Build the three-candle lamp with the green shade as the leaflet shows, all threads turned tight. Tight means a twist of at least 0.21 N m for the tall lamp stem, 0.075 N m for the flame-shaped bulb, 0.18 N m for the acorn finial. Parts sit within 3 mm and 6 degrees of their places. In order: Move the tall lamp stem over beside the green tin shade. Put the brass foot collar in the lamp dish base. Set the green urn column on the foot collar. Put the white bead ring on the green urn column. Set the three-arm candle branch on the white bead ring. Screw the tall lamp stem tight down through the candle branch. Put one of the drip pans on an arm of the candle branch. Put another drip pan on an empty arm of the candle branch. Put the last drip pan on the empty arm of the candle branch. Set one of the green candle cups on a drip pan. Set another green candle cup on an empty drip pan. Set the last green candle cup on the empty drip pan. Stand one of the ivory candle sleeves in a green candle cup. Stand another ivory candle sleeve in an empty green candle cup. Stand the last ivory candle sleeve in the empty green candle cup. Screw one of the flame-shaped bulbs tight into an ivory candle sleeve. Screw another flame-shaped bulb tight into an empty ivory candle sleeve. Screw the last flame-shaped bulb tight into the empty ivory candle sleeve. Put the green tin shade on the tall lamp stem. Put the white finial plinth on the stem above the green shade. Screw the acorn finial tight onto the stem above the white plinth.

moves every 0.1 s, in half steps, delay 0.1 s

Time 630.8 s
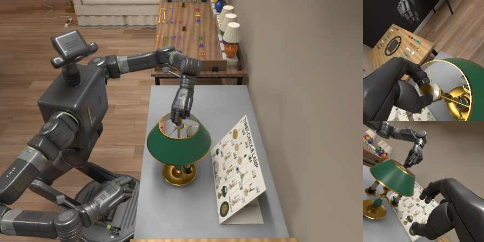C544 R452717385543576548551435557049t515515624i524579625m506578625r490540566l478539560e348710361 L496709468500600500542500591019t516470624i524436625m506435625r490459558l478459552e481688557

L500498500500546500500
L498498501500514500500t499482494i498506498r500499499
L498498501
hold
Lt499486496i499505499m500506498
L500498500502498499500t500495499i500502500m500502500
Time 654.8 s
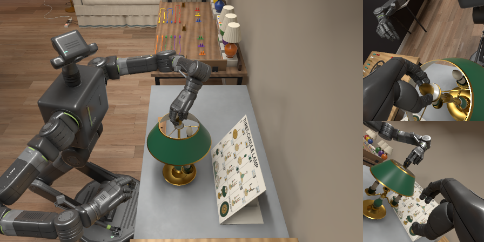C544 R452717385543576548551435557049t515515624i524579625m506578625r490540566l478539560e348710361 L497709468500600500567500575019t516470624i524436625m506436625r490457556l478458551e482688547

Lt499493498i499504499m500504499
L499498503502498499500t501500500i501500500m500500501
L499498503502490499500t500501500i500499500m500499500
L499498503500480500500t500501500i500498500m500498500
L499498503499454498500t500502500m500498499
L499498503499422498500i500498500m500498500e491486570
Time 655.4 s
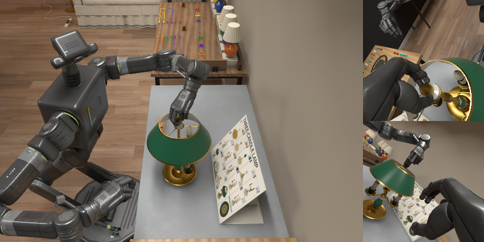C544 R452717385543576548551435557049t515515624i524579625m506578625r490540566l478539560e348710361 L497709468500600501561500579023t516472624i525434626m506434626r490457556l478458551e482688549

L497496504499402498500m500499500
L497496504500394500500
L496496502498394501500
L497498499498396501500e477438530
L499498498497398499500
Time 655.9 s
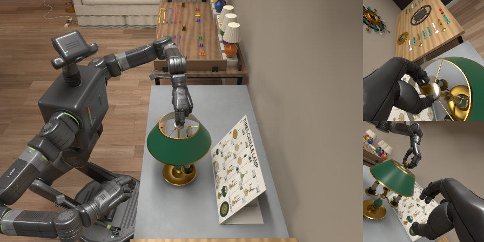C544 R452717385543576548551435557049t515515624i524579625m506578625r490540566l478539560e348710361 L496709468500600501473499596027t516474624i525432626m506432626r490457556l478458551e478680565

L500498500499398498500
L501500502500396500500t499500500r500502504l501502502
L501498502498394501500i499500500r500501504l501503503
L500498500498394501500r500502507l500501504e486440420
L500498500500392500500l500501503
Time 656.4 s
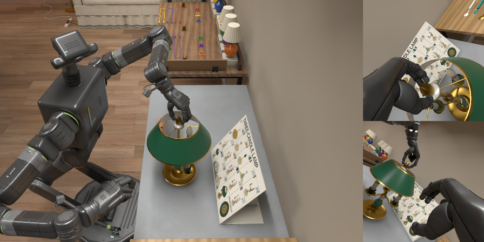C544 R452717385543576548551435557049t515515624i524579625m506578625r490540566l478539560e348710361 L496709468500600500407500536027t516474624i524432626m506432626r490458559l479461553e474664559

L501498502502412499500r499500504
L501500502500452500500r500500502l500500502
Lr500500502l500500502
hold
L499498503r500500501l501500502
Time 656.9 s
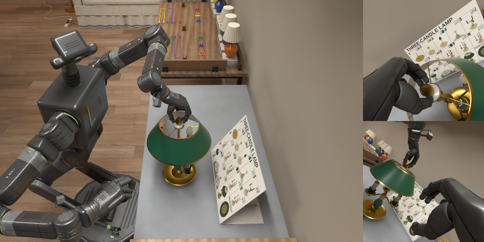C544 R452717385543576548551435557049t515515624i524579625m506578625r490540566l478539560e348710361 L497709468501600500401501486027t515474624i524432626m506432626r490459565l478461557e472657544

hold
Ll500500502
L500500500l500500501
L500500500
hold
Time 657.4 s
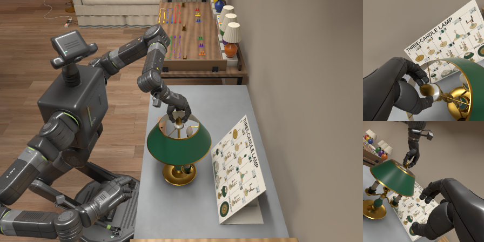C544 R452717385543576548551435557049t515515624i524579625m506578625r490540566l478539560e348710361 L496709467500600500401500486027t515474624i524432626m506432626r490459566l479461559e472657544

hold
L499500503500502500500t500498500i500503500m500503500
L500500504500506500500t500495500i500506500m500506500
L500500504500514500500i500506500
L500498504501528502500t499500500i500502500m500502499
L500500504501564502500t500490497i499505498m500505497r500500499l500500499
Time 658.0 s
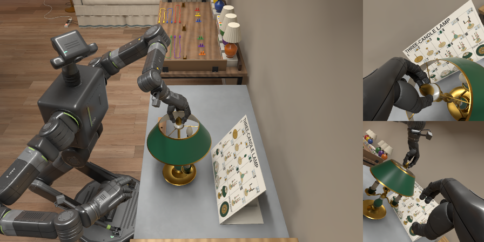C544 R452717385543576548551435557049t515515624i524579625m506578625r490540566l478539560e348710361 L496709467501600500400501491022t516472625i524436626m506435626r490459566l479461559e472657545

L499500503498596501500t501481494i498509497m500509496r500500497l501500497e511538582
L499498503498608501500t501479493i498511496m500509496
L499498503498608501500m500510497r500500497l501499497
L499498503497586499500t498481494r500500497l501500498
L498498501500486500500t497482494i499512497l500500498
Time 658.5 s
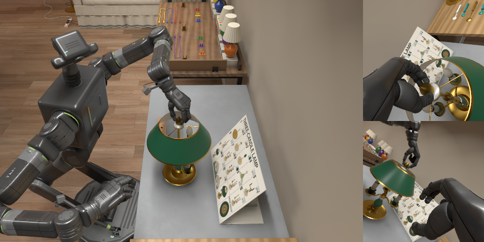C544 R452717385543576548551435557049t515515624i524579625m506578625r490540566l478539560e348710361 L496710468499600501423499564019t519470624i523435626m506437625r490459563l479461556e475668563

Lt495481494m500508497r500500497l500500498
hold
Li498510497m499509496r500499497l500499498
hold
Lt500484495i499508497m500508497
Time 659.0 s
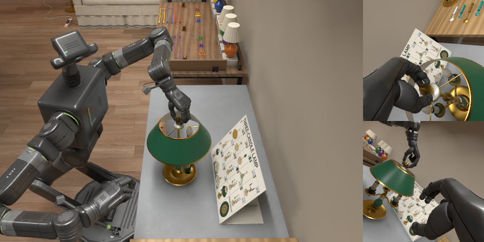C544 R452717385543576548551435557049t515515624i524579625m506578625r490540566l478539560e348710361 L496709468500600501420499559019t515471624i524437626m506436626r490459559l479460554e475668562

Lt500494498i500503499m501503499r500501500
L499498503500496500500t500501500i500499500m501500500r500501501l500501501
L501498502500486500500t500501500m500499500
L501498502500478500500t500502500i500499500m500498500r500500501
L502498504499474498500t500502500i500498500m500498500
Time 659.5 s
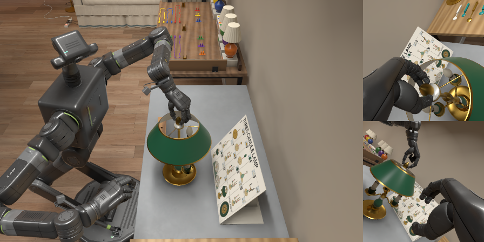C544 R452717385543576548551435557049t515515624i524579625m506578625r490540566l478539560e348710361 L496709468499600501416499554023t516473624i524435626m506434626r491460558l478460553e475667561

L500498504499476498500t500502500i500497500m500497500e494482485
L500498504500484500500m500498500
Li500498500r500500502l500500502
Lr500501503l500500504
Lr500502503
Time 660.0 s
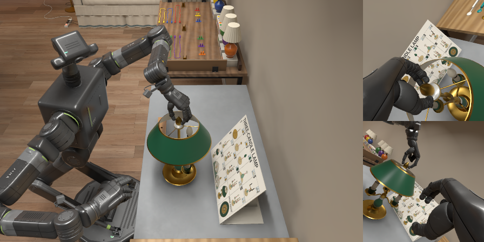C544 R452717385543576548551435557049t515515624i524579625m506578625r490540566l478539560e348710361 L496709468500600500409500542028t515475624i524432626m506432626r491460560l478461554e474664558

Lr500500502l501500504
Li500501500m500501500r500500502l500500502
Lt500499500l500500502
Lr499500502
L502500504
hold
Lr500499501
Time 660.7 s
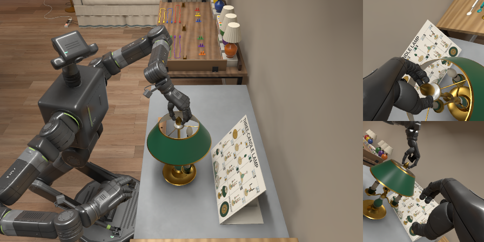C544 R452717385543576548551435557049t515515624i524579625m506578625r490540566l478539560e348710361 L497709468500600501409500542026t515474624i524432626m506432626r490461565l478461559e474664558

Lr500499501
hold
Lt500495500i500507500m500506500r500500501
L498498501
Lt500498500i499507499m500506499
Lt500495499m500503499
L498498501500502500500t501483495i498510496m499508496r500499498l501500498
Lt503472490i498515495m499512494r500500497
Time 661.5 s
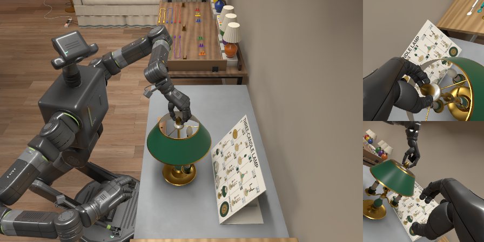C544 R452717385543576548551435557049t515515624i524579625m506578625r490540566l478539560e348710361 L497709468500600501409500542021t515473625i524436626m507436626r490460566l478461559e474664558

L499498503498506501500t504470488i497516494m499514493r500500497l501500497
L499498503497516499500t504469488i497517494m500514494r500500497
L499498503499524498500i497518494r500500497l501500498
L499498503500526500500r500500497l500500498
L498498501500528500500t502471488i497518494r500500497l500500498
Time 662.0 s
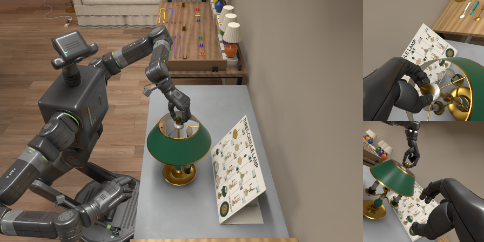C544 R452717385543576548551435557049t515515624i524579625m506578625r490540566l478539560e348710361 L497710468500600500414500551018t516470624i524436626m506438625r490460562l479461556e475666561

L497498499500530500500t500473489i497517494m499512495l500500498
L497498499500528500500t499474490m499511495r500499497l500499498
L497498499500520500500t498475490l500499498
L497498499500512500500t497475491m500510496l500499498
L498498501498510501500i497516495m500509496r500499499e499500503
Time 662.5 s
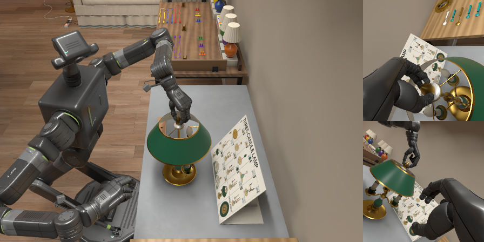C544 R452717385543576548551435557049t515515624i524579625m506578625r490540566l478539560e348710361 L497710468500600501427500569018t519470624i524436626m506439625r490459558l478460553e475670564

L498498501498512501500
L498498501500512500500t496476491r500499499l500499499
L498498501500510500500t495477491r499499499
L498498501500510500500
L498498501500510500500r499499499
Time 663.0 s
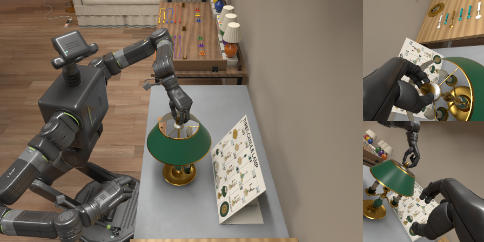C544 R452717385543576548551435557049t515515624i524579625m506578625r490540566l478539560e348710361 L497710468500600500434500575018t519470624i524436626m505439625r490458556l478458551e475671565

L498498501500510500500t494476491
L498498501500512500500
L498498501500512500500
L498498501498510501500
L498498501498510501500
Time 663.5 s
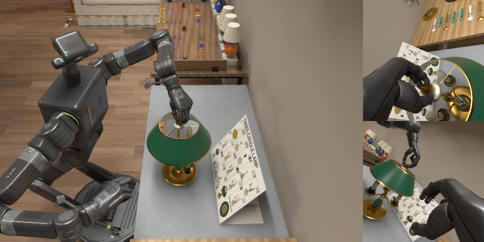C544 R452717385543576548551435557049t515515624i524579625m506578625r490540566l478539560e348710361 L497710468500600501440500580018t518470624i524436626m505439625r489457556l478458551e476672566

L498498501500512500500t493476491
L498498501500512500500
L498498501500512500500
L499498503500498500500t492476491
hold
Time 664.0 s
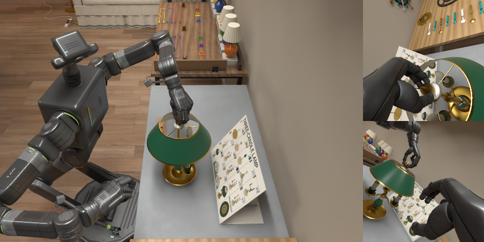C544 R452717385543576548551435557049t515515624i524579625m506578625r490540566l478539560e348710361 L497710468500600500448500585018t518470624i524436626m505439625r489457556l478458551e476674566

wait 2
Lt491476491m501509496
Lt496483495i499511497m501506498
Lt498495499i500503499m500502499
L499498503500504500500t500501500i500499500m500499500
L498498501500502500500t500501500i499499500
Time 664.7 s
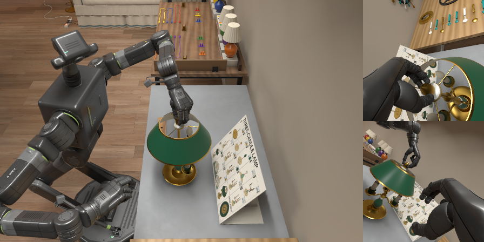C544 R452717385543576548551435557049t515515624i524579625m506578625r490540566l478539560e348710361 L497709468500600500445500583020t518471625i524435626m505438625r489457556l478458551e476674566

Lt499502500i499499500m500498500
Lt499502500i499498500m500498500
L499500503t499504499i500494499m500494499r500501502l500501501
Lt498503499i500496499m501494499r500501504l500502504
Lt498501500i500498499m501496500r501503504l501503504
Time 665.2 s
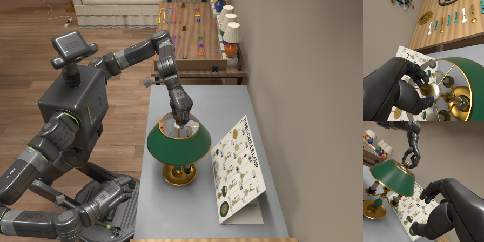C544 R452717385543576548551435557049t515515624i524579625m506578625r490540566l478539560e348710361 L497710468500600500445500584028t517475624i523431626m505433625r490458557l478459551e476674566

Lt499501501m501497501r500501505l501501505
L501494502t499506501i500494500m500493501
L501488502t500509500i500491500m500490500r500500503l501500503
L499470503m500492500r500500502
L499448503t500505500r500500502l500500502
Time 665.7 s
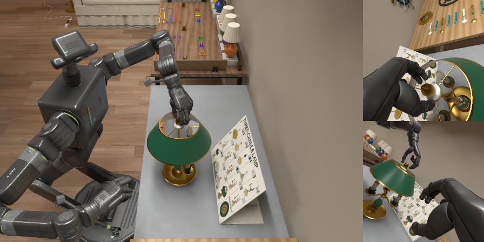C544 R452717385543576548551435557049t515515624i524579625m506578625r490540566l478539560e348710361 L497708468500600500445500584045t515483625i523423625m506423625r490460563l479461557e476674566

L499426507r500500502l500500502
L497412513r500500502
L493416535e480460513
L487432563
L482456592
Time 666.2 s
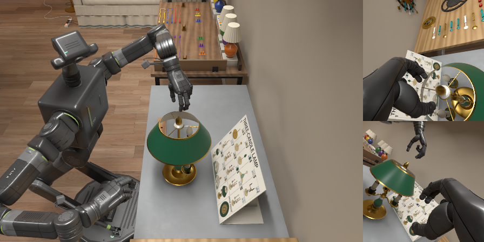C544 R452717385543576548551435557049t515515624i524579625m506578625r490540566l478539560e348710361 L496689472500600500445500584050t515486625i523421625m506421626r490460566l478461560e473666566

L478478615
L478500615
L482516600e462526583
L487522570
L492522538
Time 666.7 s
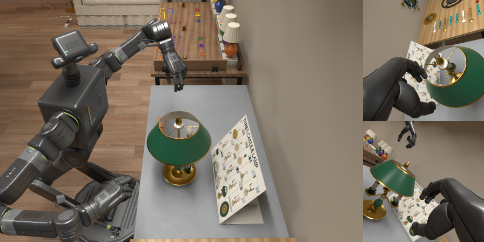C544 R452717385543576548551435557049t515515624i524579625m506578625r490540566l478539560e348710361 L490687499501600500445501584050t515486625i523421625m506421626r490460566l478461560e464669588

L498516517
L501508506
hold
hold
hold
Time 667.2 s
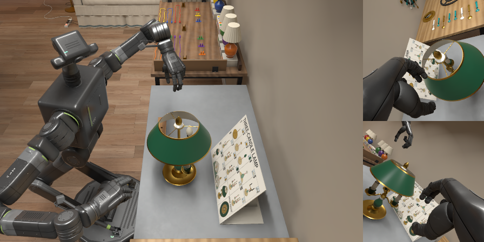C544 R452717385543576548551435557049t515515624i524579625m506578625r490540566l478539560e348710361 L489690502500600500445500584050t515486625i523421625m506421626r490460566l478461560e462672593

hold
hold
hold
hold
hold
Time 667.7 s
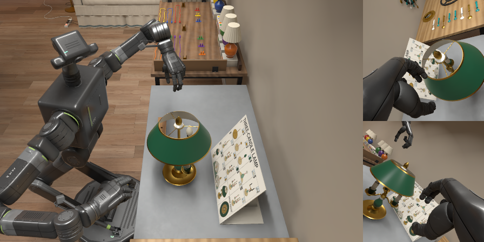C544 R452717385543576548551435557049t515515624i524579625m506578625r490540566l478539560e348710361 L489690502500600500445500584050t515486625i523421625m506421626r490460566l478461560e462672593

done
